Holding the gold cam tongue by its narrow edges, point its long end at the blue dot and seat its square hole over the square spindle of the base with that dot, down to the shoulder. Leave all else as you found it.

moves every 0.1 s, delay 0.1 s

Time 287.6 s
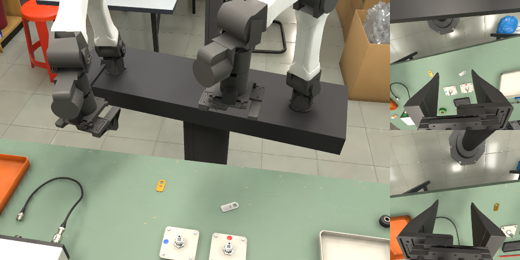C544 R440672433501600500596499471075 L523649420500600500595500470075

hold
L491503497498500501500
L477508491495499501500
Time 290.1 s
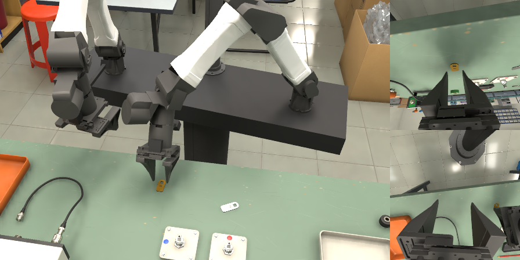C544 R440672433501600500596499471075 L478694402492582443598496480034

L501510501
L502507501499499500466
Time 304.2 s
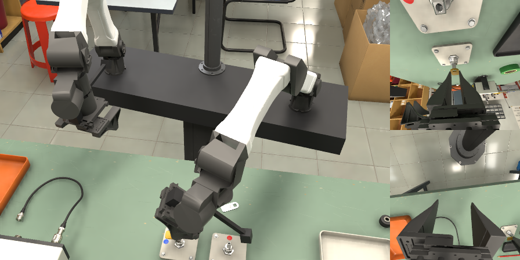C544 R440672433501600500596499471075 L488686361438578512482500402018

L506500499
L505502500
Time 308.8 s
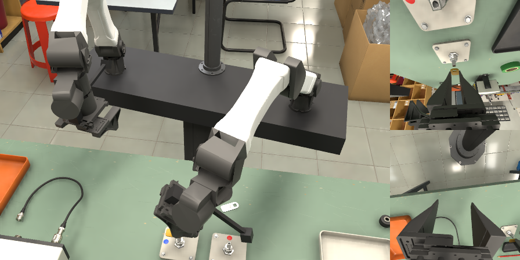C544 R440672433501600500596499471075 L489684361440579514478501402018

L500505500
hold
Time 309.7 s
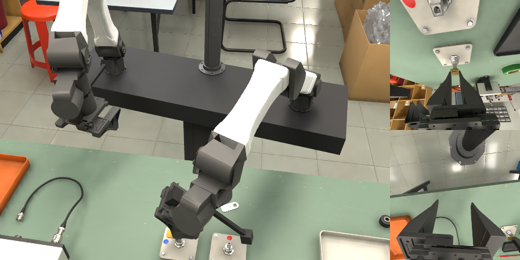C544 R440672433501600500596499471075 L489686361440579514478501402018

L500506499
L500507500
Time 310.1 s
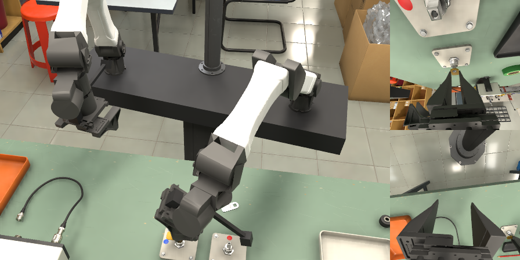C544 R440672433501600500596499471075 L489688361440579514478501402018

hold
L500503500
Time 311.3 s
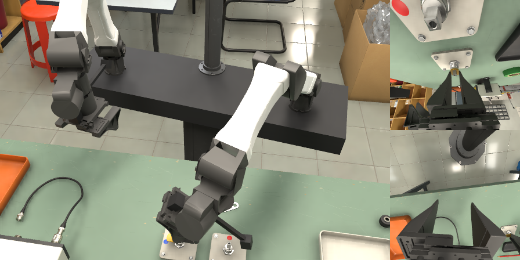C544 R440672433501600500596499471075 L489690361438577514478501402018

L502505499500500499500
L500503499500500500516
L500502500
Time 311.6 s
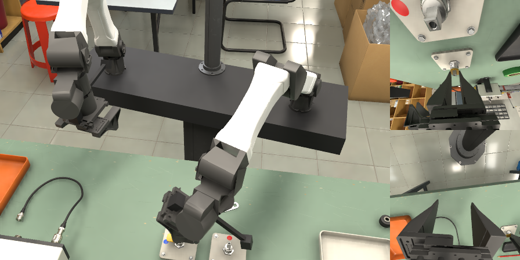C544 R440672433501600500596499471075 L489690361438577514478501402018

hold
hold
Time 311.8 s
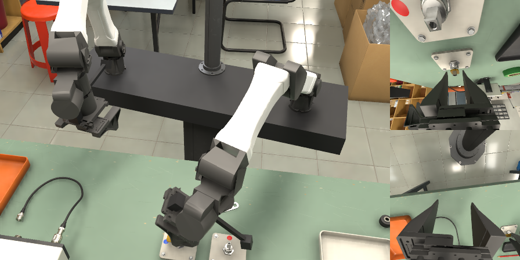C544 R440672433501600500596499471075 L489690361438577514478501402034

L500501499
L501491500
L503479503
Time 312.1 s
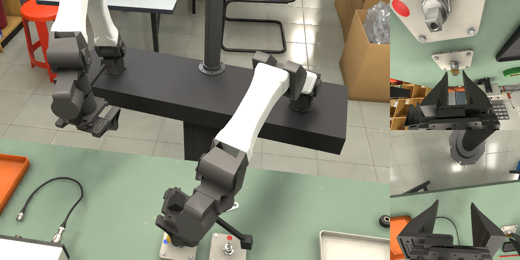C544 R440672433501600500596499471075 L489690361438577514478501402034

L508469510
L514465516
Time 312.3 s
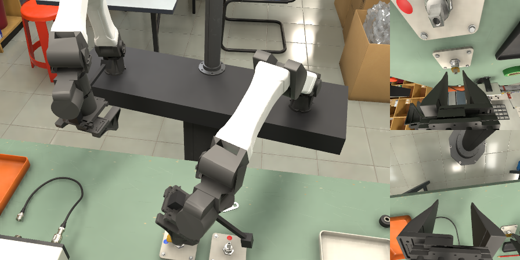C544 R440672433501600500596499471075 L490685362438577515478501402034

L520469523
L524475528
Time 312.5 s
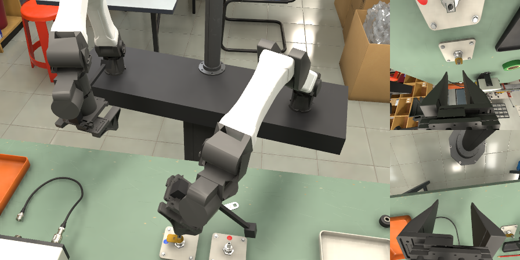C544 R440672433501600500596499471075 L492679365438577514478500402034

L523480527
L519486522
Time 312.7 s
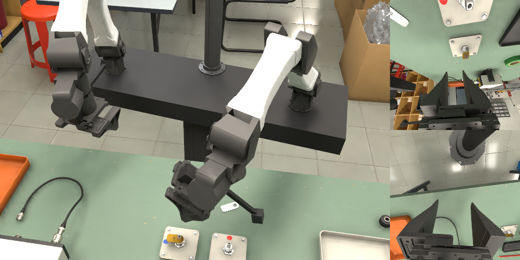C544 R440672433501600500596499471075 L497675371438577514478501402034

L511491514
hold
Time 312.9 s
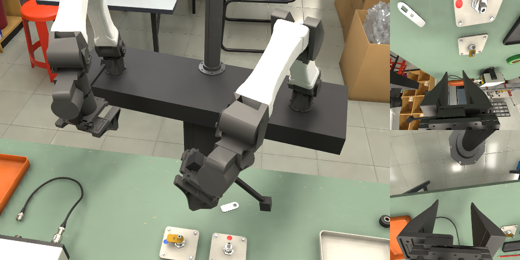C544 R440672433501600500596499471075 L500672375438577514478501402034

L501498501
hold
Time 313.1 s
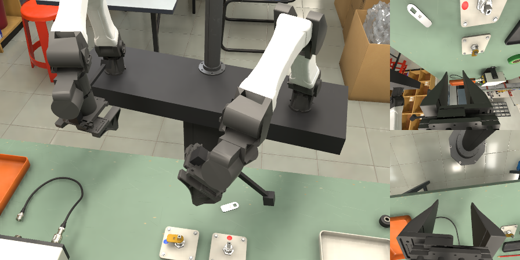C544 R440672433501600500596499471075 L500672376438577515479501402034

hold
hold
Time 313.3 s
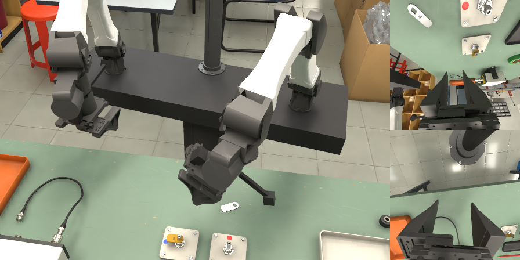C544 R440672433501600500596499471075 L501672376438577515479501402034

hold
hold
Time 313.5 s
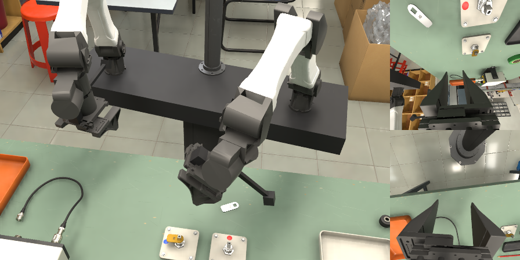C544 R440672433501600500596499471075 L501672376438577515479501402034

hold
hold
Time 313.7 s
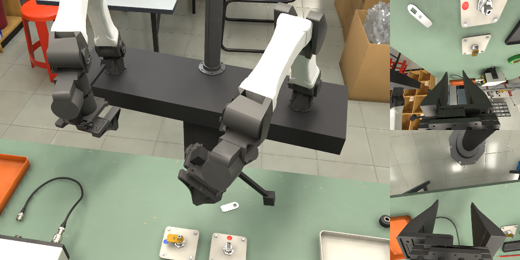C544 R440672433501600500596499471075 L501672376438577515479501402034

hold
hold
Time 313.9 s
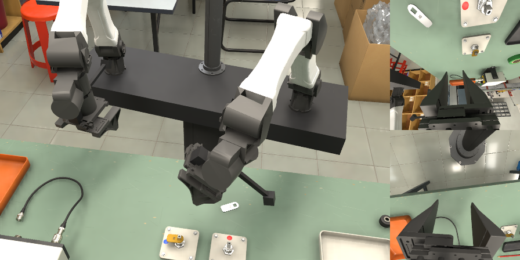C544 R440672433501600500596499471075 L501672376438577515479501402034

done
